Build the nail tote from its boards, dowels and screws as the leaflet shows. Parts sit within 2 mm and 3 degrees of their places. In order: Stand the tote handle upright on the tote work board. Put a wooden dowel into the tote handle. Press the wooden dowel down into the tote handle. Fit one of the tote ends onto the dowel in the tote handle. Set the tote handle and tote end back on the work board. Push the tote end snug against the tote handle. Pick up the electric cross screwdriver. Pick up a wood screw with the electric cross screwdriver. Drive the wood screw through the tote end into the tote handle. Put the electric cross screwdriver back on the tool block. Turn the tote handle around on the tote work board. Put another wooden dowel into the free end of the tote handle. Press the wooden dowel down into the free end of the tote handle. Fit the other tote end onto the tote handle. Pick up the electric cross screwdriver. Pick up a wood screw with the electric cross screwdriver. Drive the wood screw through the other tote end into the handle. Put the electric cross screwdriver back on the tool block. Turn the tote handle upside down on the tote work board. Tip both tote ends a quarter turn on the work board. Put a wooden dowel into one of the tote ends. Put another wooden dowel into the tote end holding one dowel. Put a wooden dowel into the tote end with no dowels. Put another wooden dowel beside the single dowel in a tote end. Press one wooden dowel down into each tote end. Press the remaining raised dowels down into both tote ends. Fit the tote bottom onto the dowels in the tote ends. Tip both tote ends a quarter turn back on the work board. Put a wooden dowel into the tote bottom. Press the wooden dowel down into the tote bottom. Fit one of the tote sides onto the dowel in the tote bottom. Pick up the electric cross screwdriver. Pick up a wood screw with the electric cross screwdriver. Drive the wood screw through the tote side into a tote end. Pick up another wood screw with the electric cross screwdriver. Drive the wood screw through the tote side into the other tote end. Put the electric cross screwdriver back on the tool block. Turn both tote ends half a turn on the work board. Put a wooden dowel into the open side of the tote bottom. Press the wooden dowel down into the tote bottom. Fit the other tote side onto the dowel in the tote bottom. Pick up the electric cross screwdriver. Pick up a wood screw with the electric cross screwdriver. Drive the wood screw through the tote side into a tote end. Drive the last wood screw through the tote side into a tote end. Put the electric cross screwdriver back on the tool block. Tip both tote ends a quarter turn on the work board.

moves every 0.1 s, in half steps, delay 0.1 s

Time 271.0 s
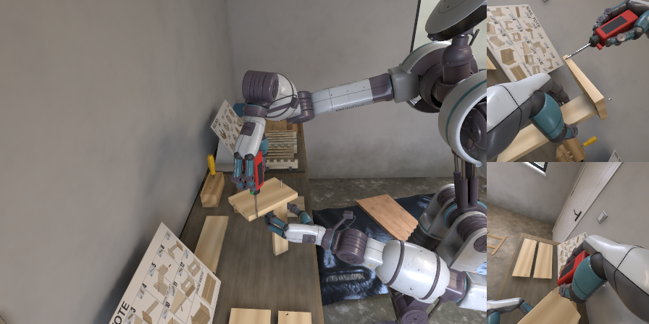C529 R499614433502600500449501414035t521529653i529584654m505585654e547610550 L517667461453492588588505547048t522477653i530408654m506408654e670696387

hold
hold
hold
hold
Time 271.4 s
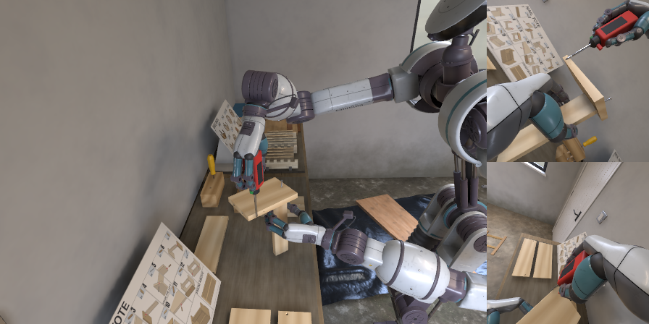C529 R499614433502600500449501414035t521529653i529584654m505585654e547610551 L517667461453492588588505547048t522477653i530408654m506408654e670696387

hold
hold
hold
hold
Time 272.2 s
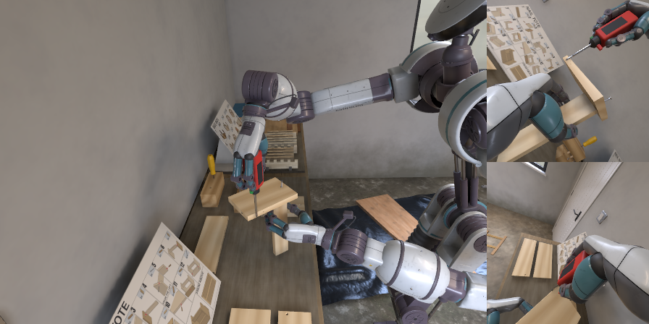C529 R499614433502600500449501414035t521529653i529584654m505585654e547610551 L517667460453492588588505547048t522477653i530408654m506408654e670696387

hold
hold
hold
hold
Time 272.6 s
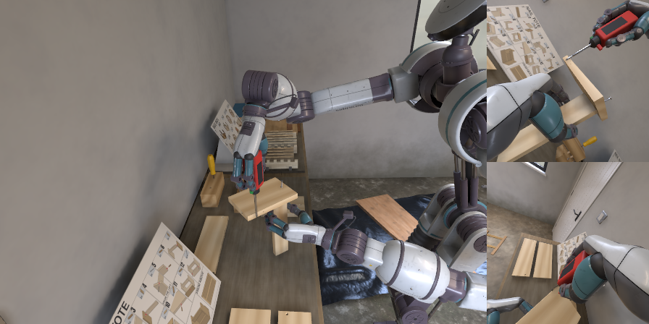C529 R499614433502600500449501414035t521529653i529584654m505585654e547610551 L517667460453492588588505547048t522477653i530408654m506408654e670696387

hold
hold
hold
hold
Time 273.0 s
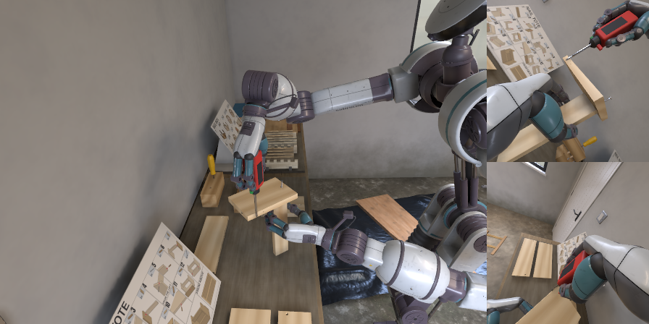C529 R499614433502600500449501414035t521529653i529584654m505585654e547610551 L517667460453492588588505547048t522477653i530408654m506408654e670696387

R497498500
hold
R497498503
R497500503
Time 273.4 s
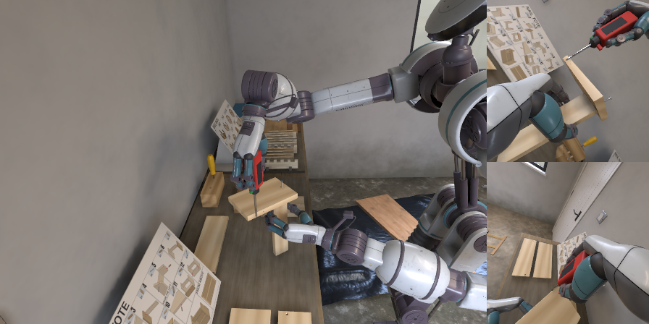C529 R499614433502600500449501414035t521529653i529584654m505585654e547610551 L517667460453492588588505547048t522477653i530408654m506408654e670696387

R497500503
R497500503
R497498503
R497498503
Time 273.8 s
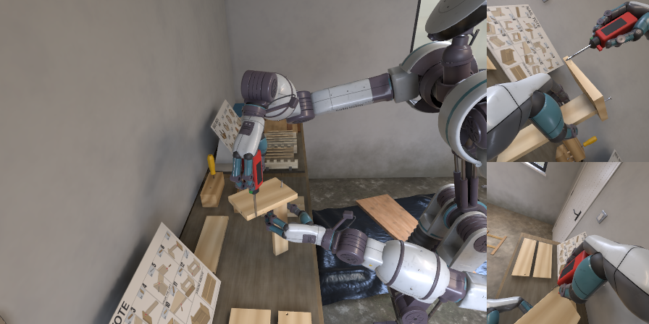C529 R498614434502600500449501414035t521529653i529584654m505585654e547610551 L517667461453492588588505547048t522477653i530408654m506408654e670696387

hold
hold
hold
hold
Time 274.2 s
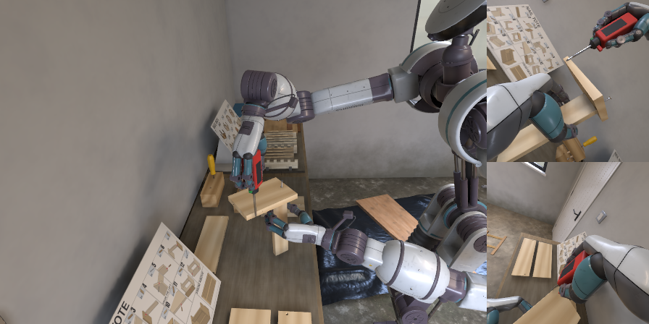C529 R498614434502600500449501414035t521529653i529584654m505585654e547610551 L517667461453492588588505547048t522477653i530408654m506408654e670696387

R499498502
hold
hold
hold
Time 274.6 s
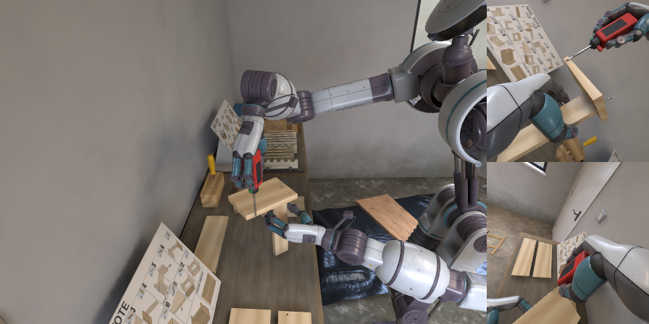C529 R498614434502600500449501414035t521529653i529584654m505585654e547610551 L517667461453492588588505547048t522477653i530408654m506408654e670696387

R497500500
R496500502
R497498503
R497498503
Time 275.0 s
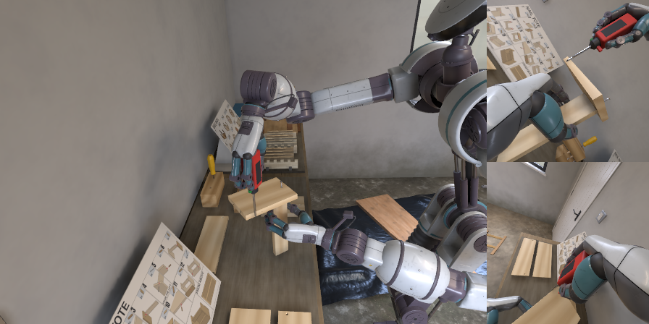C529 R498614434502600500449501414035t521529653i529584654m505585654e547610551 L517667461453492588588505547048t522477653i530408654m506408654e670696387

hold
hold
R499498502
hold
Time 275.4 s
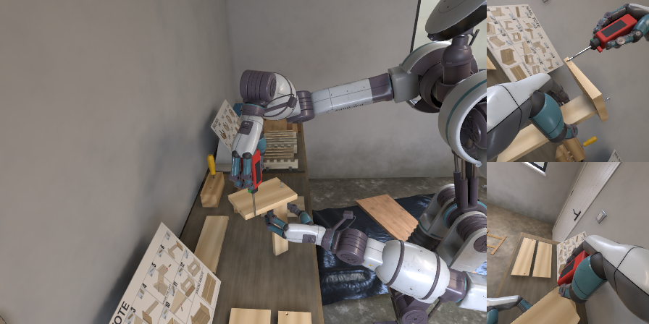C529 R498614435502600500449501414035t521529653i529584654m505585654e547610552 L517667461453492588588505547048t522477653i530408654m506408654e670696387

hold
hold
hold
hold
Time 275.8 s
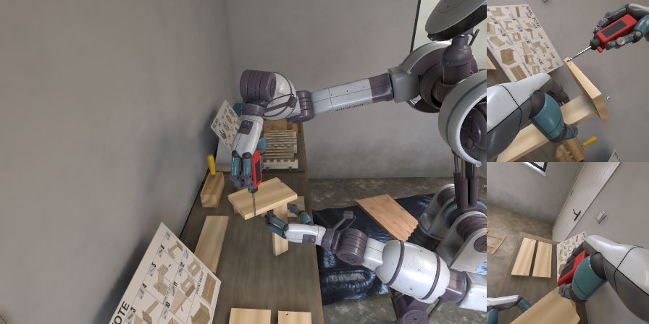C529 R498614435502600500449501414035t521529653i529584654m505585654e547610552 L517667461453492588588505547048t522477653i530408654m506408654e670696387

hold
R503498497
R503498493
R506494489
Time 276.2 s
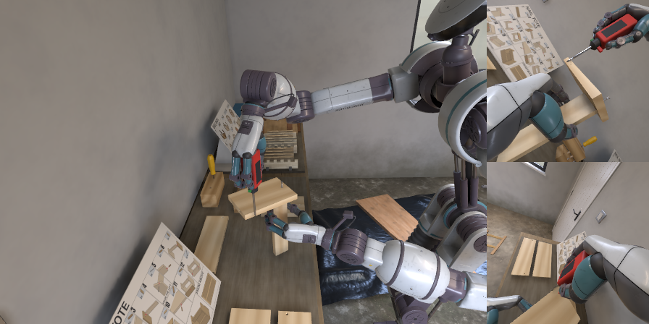C529 R498614435502600500449501414035t521529653i529584654m505585654e547610552 L517667461453492588588505547048t522477653i530408654m506408654e670696387

R507488488 Lt497459487m501512497
R506472489
R505458494t503538488i500472490m501485495
R507450503
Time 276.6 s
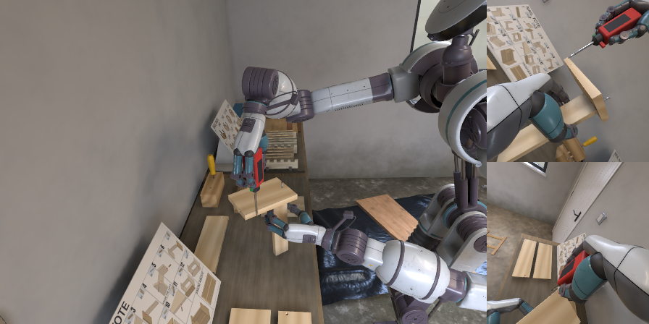C529 R499610432502600500449501414035t521529653i529584654m505585654e547609550 L517667460453492588588505547048t522477653i530408654m507408655e670696387

R513454516
R522468536
R534482553
R543492565
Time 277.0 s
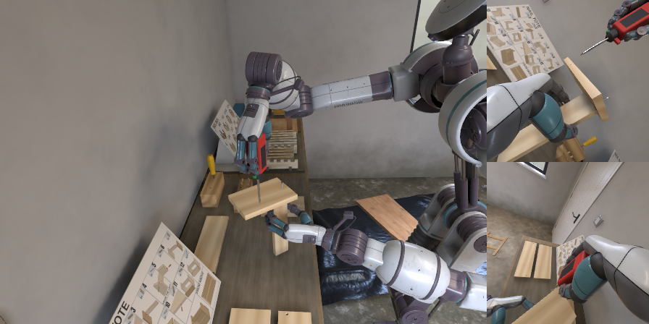C529 R503602437501600500449501414035t521529653i530584654m505585654e546604551 L517667460453492588588504547048t522477653i530408654m507408655e670696387

R544494569e517510568
R543494568e520508568
R544492566e520508565
R544494566e522510562
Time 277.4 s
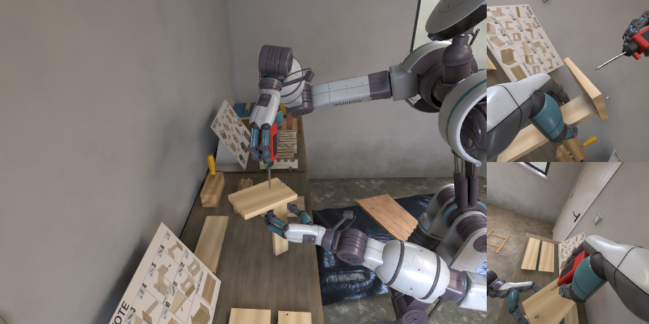C529 R512601450501600500449500414035t521529653i530584654m506585654e550607564 L517667461453492588588504547048t522477653i530408654m507408655e670695387

R543498565e522512562
R536500554
R526506541
R514510521
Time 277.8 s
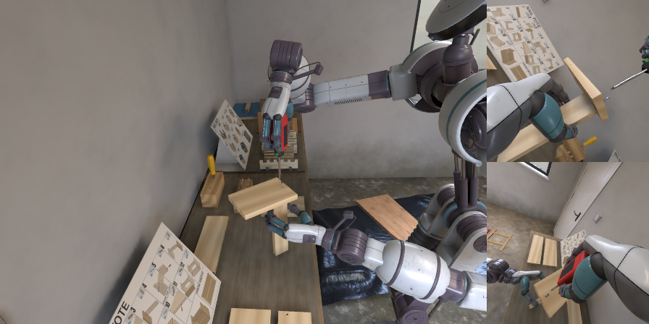C529 R520601462501600500449500414035t521529653i530584654m506585654e554609576 L517667461453492588588504547048t522477653i530408654m507408655e670695387

R502510507
hold
R498502499
hold
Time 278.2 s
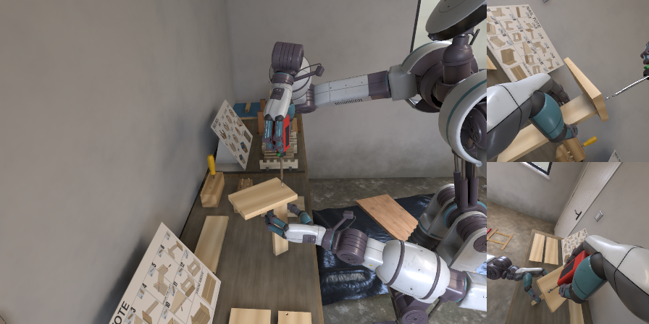C529 R521603464502600500449501414035t521529653i530584654m506585654e555611579 L517667460453492588588504547048t522477653i530408654m507408655e670696387

hold
hold
R498500499
R497502497
R497502497
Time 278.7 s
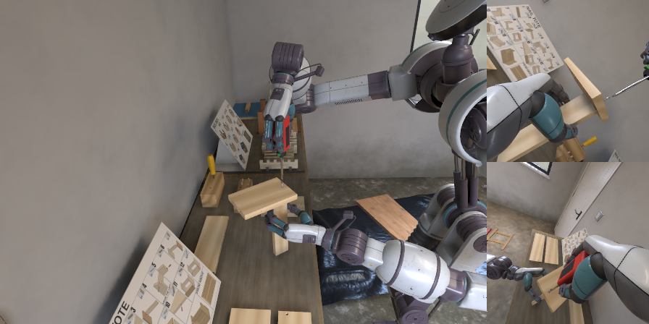C529 R521603464502600500449501414035t521529653i530584654m506585654e555611579 L517667461453492588588504547048t522477653i530408654m507408655e670695387

R497502497
hold
hold
hold
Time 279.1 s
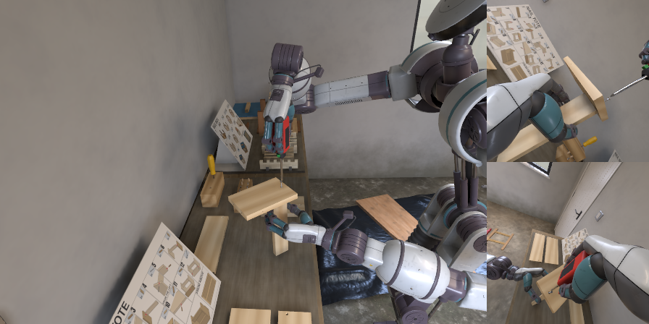C529 R521604463502600500449501414035t521529653i530584654m506585654e555611578 L517667460453492588588504547048t522477653i530408654m507408655e670696387

hold
hold
hold
R498502499
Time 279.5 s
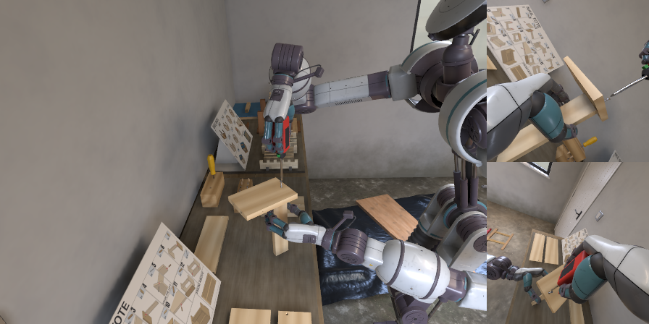C529 R521604463502600500449501414035t521529653i530584654m506585654e555611578 L517667460453492588588504547048t522477653i530408654m507408655e670696388

R498504499
R500504500
R499504502
Lt499459487m499512497
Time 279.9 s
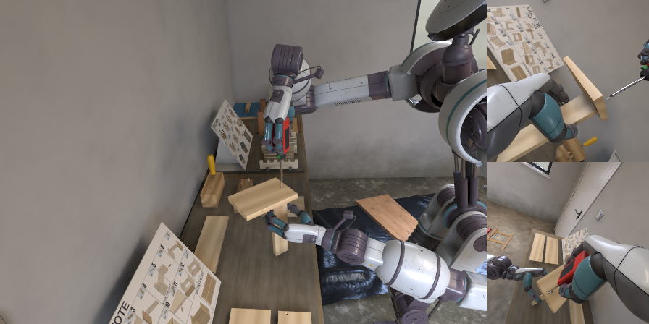C529 R521604463502600500449501414035t521529653i530584654m506585654e556612579 L517667460453492588588504547048t522477653i530408654m507408655e670696388

R498504499
R500504500
R500504500
R499504502
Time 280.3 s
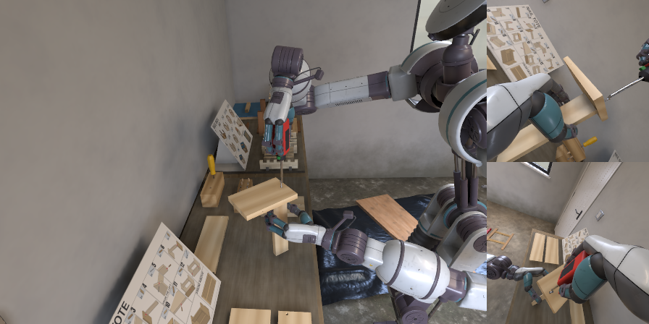C529 R521606463502600500449501414035t521529653i530584654m506585654e556612579 L517667460453492588588505547048t522477653i530408654m506408655e670696388

hold
hold
hold
R498500499
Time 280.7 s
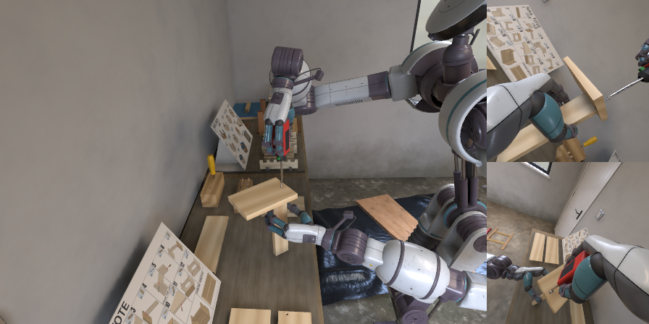C529 R521606463502600500449501414035t521529653i530584654m506585654e556613579 L517667461453492588588505547048t522477653i530408654m506408655e670696387

hold
hold
hold
hold
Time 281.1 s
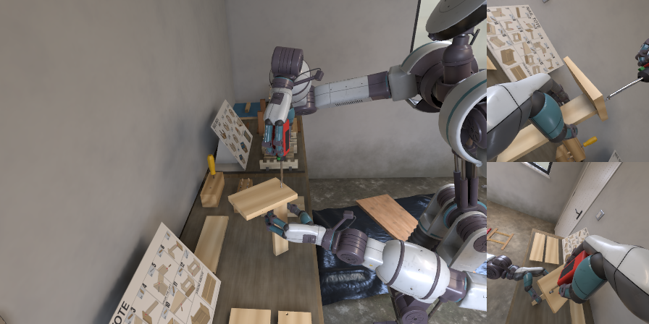C529 R521606463502600500449501414035t521529653i530584654m506585654e556613579 L517667460453492588588505547048t522477653i530408654m506408655e670696387

hold
hold
hold
hold
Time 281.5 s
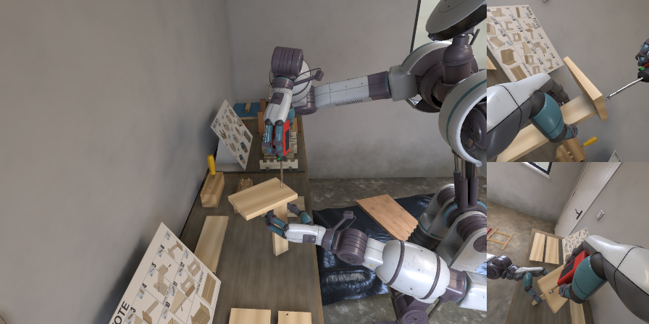C529 R521606463502600500449501414035t521529653i530584654m506585654e556613579 L517667460453492588588505547048t522477653i530408654m506408655e670696387

hold
hold
hold
hold
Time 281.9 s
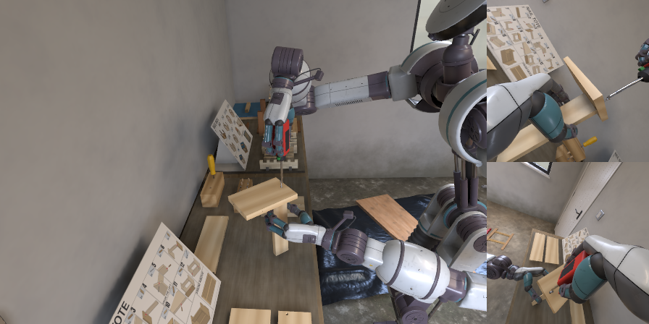C529 R521606463502600500449501414035t521529653i530584654m506585654e556613579 L517667460453492588588505547048t522477653i530408654m506408655e670696387

hold
hold
hold
hold
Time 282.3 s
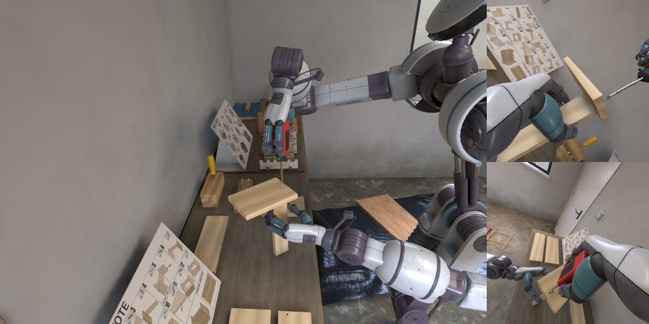C529 R521606463502600500449501414035t521529653i530584654m506585654e556613579 L517667461453492588588505547048t522477653i530408654m506408655e670696387

hold
hold
hold
Rt504538487m501486495
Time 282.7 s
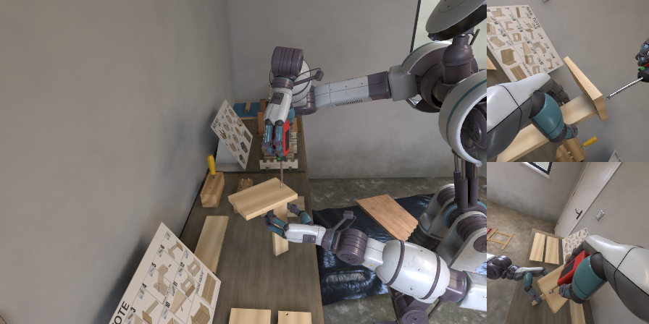C529 R521606463502600500449501414035t521529653i530584654m506585654e556613579 L517667461453492588588505547048t522477653i530408654m506408655e670695387

hold
hold
hold
hold
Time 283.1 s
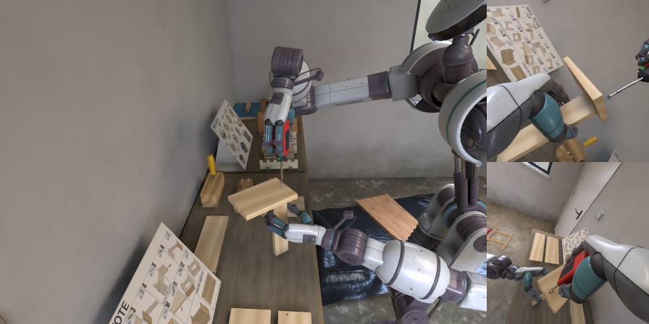C529 R521606463502600500449501414035t521529653i530584654m506585654e556613579 L517667460453492588588505547048t522477653i530408654m506408655e670695387

hold
hold
hold
hold
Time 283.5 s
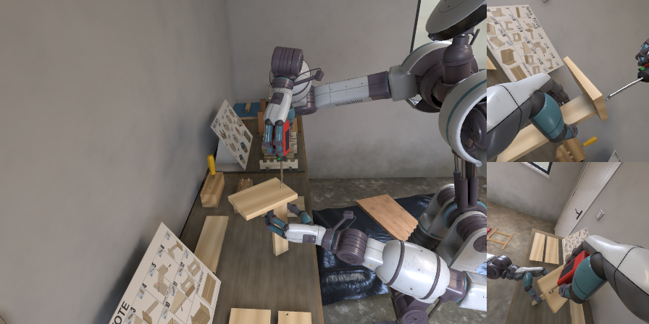C529 R521606463502600500449501414035t521529653i530584654m506585654e556613579 L517667460453492588588505547048t522477653i530408654m506408655e670695387

hold
hold
hold
hold
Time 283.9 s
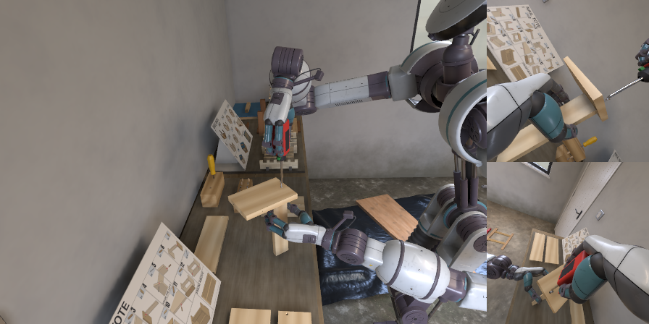C529 R521606463502600500449501414035t521529653i530584654m506585654e556613579 L517667460453492588588505547048t522477653i530408654m506408655e670695387

hold
hold
hold
hold
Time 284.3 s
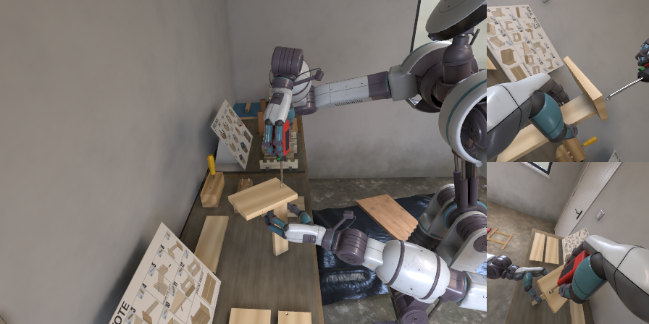C529 R521606463502600500449501414035t521529653i530584654m506585654e556613579 L517667460453492588588505547048t522477653i530408654m506408655e670695387

hold
hold
hold
hold
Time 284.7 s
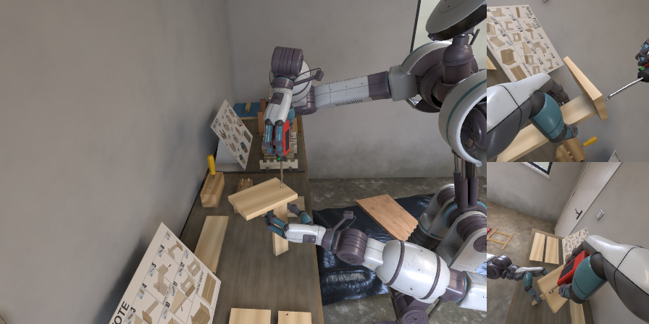C529 R521606463502600500449501414035t521529653i530584654m506585654e556613579 L517667460453492588588505547048t522477653i530408654m506408655e670695387

hold
hold
hold
hold
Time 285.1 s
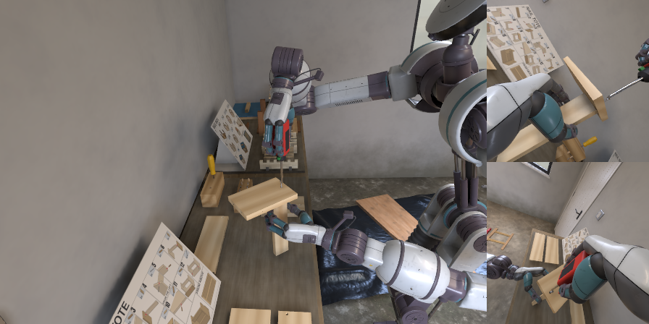C529 R521606463502600500449501414035t521529653i530584654m506585654e556613579 L517667460453492588588505547048t522477653i530408654m506408655e670695387

hold
hold
hold
hold
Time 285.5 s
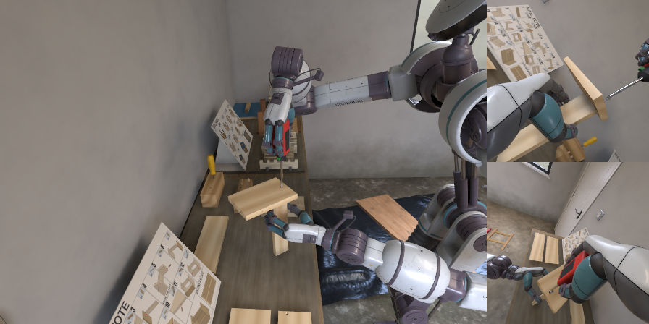C529 R521606463502600500449501414035t521529653i530584654m506585654e556613579 L517667461453492588588505547048t522477653i530408654m506408655e670695387

hold
hold
hold
hold
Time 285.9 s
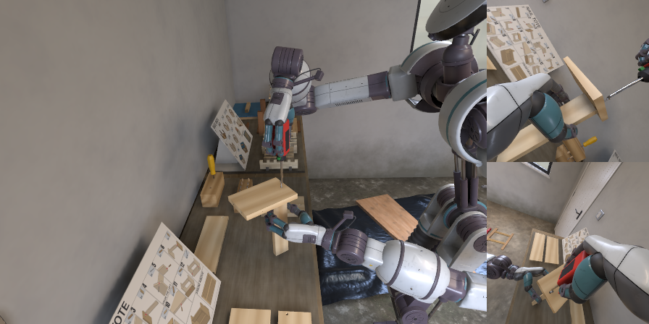C529 R521606463502600500449501414035t521529653i530584654m506585654e556613579 L517667460453492588588505547048t522477653i530408654m506408655e670695387

hold
R500496500t505538487
R500492500
R500486500
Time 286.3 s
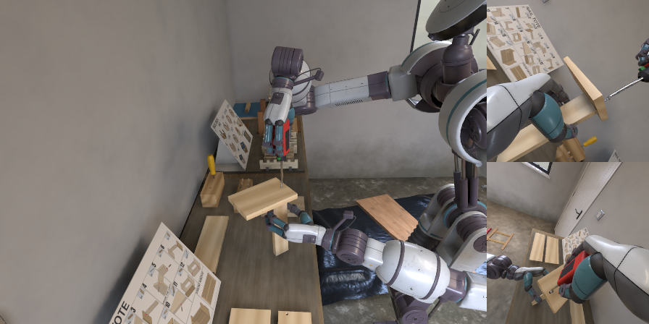C529 R521606463502600500449501414035t522529653i530584654m506585654e556613579 L517667460453492588588505547048t522477653i530408654m506408655e670695387

R497486500
R496488502
R496494505
R495496506
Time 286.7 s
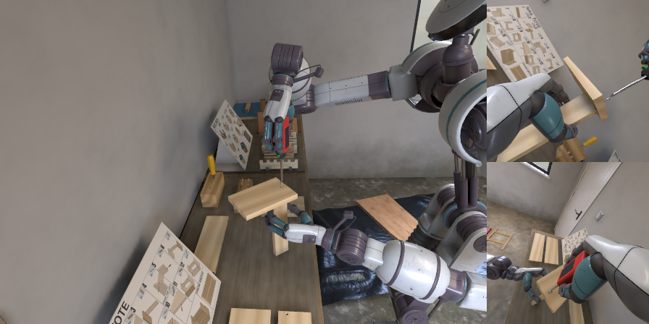C529 R521603464502600500449501414035t522529653i530584654m506585654e555611579 L517667460453492588588505547048t522477653i530408654m506408655e670695387

R496498505
R497498503
hold
hold
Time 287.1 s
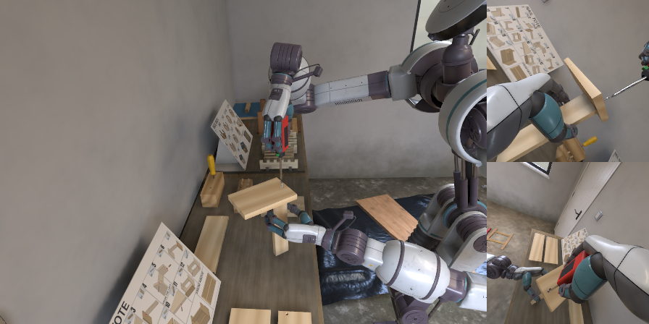C529 R520603465502600500449501414035t522529653i530584654m506585654e556611579 L517667460453492588588505547048t522477653i530408654m506408655e670695387

hold
hold
hold
R500500497
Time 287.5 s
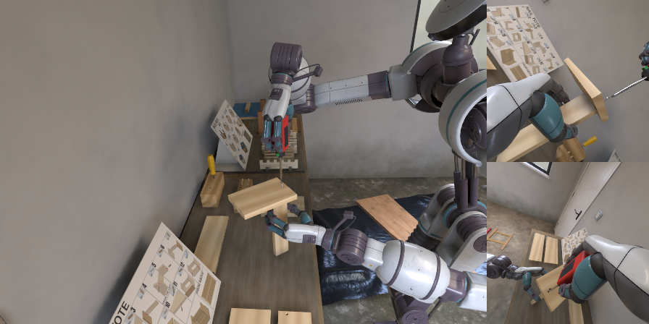C529 R520603465502600500449501414035t522529653i530584654m506585654e556611579 L517667460453492588588505547048t522477653i530408654m506408655e670695387

hold
R499500494
hold
R500500497
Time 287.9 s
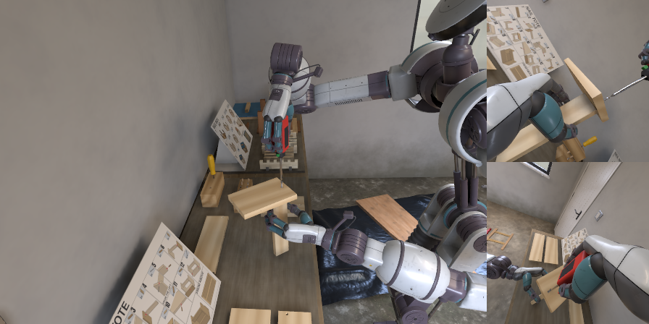C529 R520603464502600500449501414035t522529653i530584654m506585654e556611579 L517667460453492588588505547048t522477653i530408654m506408655e670695387

R500502500
hold
hold
hold
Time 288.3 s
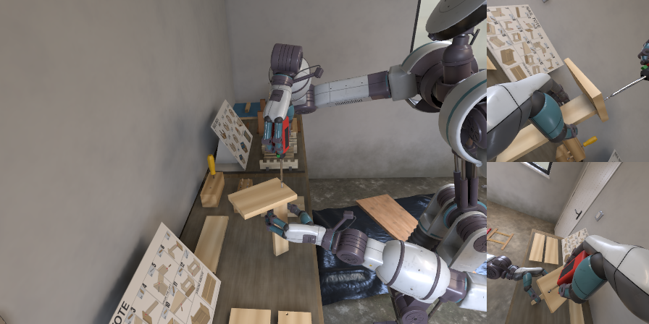C529 R520604464502600500449501414035t522529653i530584654m506585654e556611579 L517667460453492588588505547048t522476653i530408654m506408655e670695387

hold
hold
hold
hold
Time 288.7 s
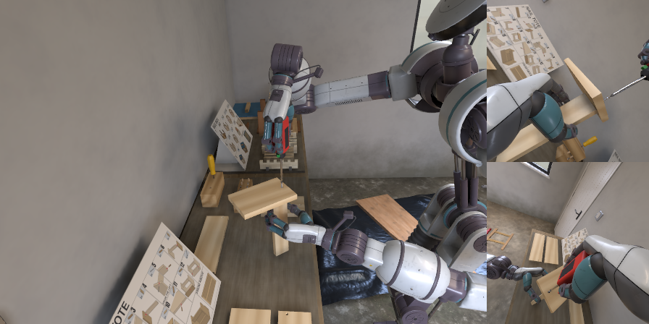C529 R520604464502600500449501414035t522529653i530584654m506585654e556611579 L517667460453492588588505547048t522477653i530408654m506408655e670695387

hold
hold
hold
hold
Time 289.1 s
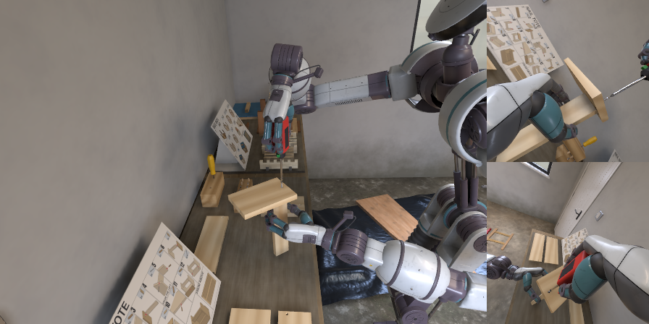C529 R520604464502600500449501414035t522529653i530584654m506585654e556611579 L517667460453492588588505547048t522477653i530408654m506408655e670695387

R498500499
R497502500
hold
R499502502
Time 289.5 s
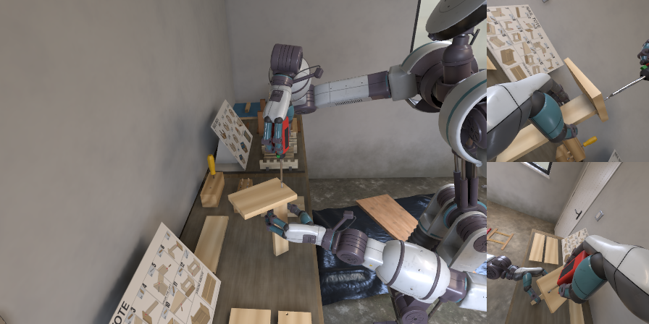C529 R520604464502600500449501414035t522529653i530584654m506585654e556612579 L517667460453492588588505547048t522477653i530408654m506408655e670695387

hold
R500502500
R498502499
hold
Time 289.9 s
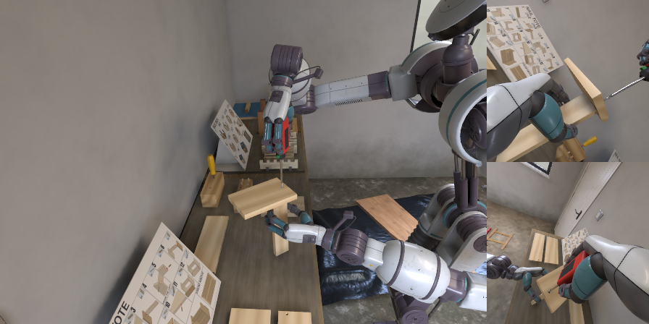C529 R520605464502600500449501414035t522529653i530584654m506585654e556612579 L517667460453492588588505547048t522477653i530408654m506408655e670695387

hold
hold
hold
hold
